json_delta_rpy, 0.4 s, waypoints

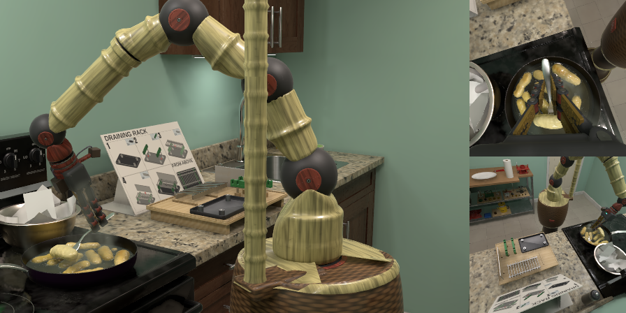R 468 347 119, 12 -42 -90, -98 -18 -5, 13. Base. Camera -945 852 579, 82 -54 -20, -55 -83 0

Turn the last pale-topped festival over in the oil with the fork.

{"arm": {"position": {"x": -6.4, "y": 24.4, "z": 17.7}, "rotation": {"roll": -15.2, "pitch": -3.5, "yaw": 0.6}, "grip": 0.00}, "base": {"forward": 0.0, "left": 0.1, "turn_left": 0.0}}
